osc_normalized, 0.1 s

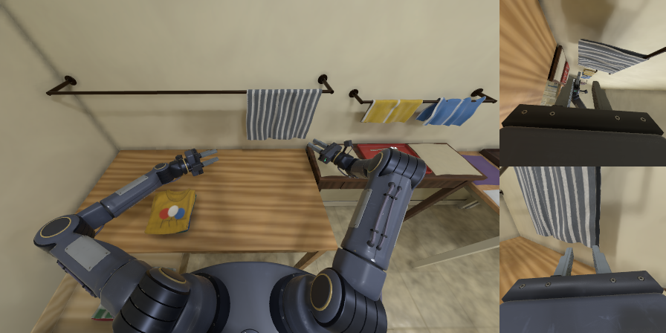R 691 -318 1044, 76 65 -2, 65 -76 0, 34. L 591 160 1056, 52 -85 -6, 16 3 99, 33. Base. Head 0 49. Camera 52 0 1598, 66 0 -75, 0 -100 0

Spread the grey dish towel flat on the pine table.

[0.002, -0.004, 0.000, 0.000, 0.000, 0.000, 0.38, 0.003, 0.000, 0.001, -0.005, -0.003, 0.000, 0.39, 0.000, 0.000, 0.000, 0.000, 0.000]
